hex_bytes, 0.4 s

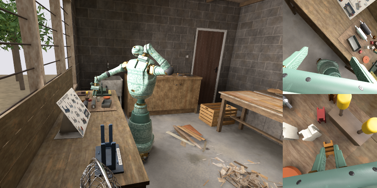R -556 567 1853, -12 91 -40, -96 -1 28, 21. L -12 174 1509, -37 91 -19, -73 -16 66, 110. Base. Camera 616, 1 27 96, 100 -4 0

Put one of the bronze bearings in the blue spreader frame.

A397C15A37117BEA1DFD5800800800800800800000800800800
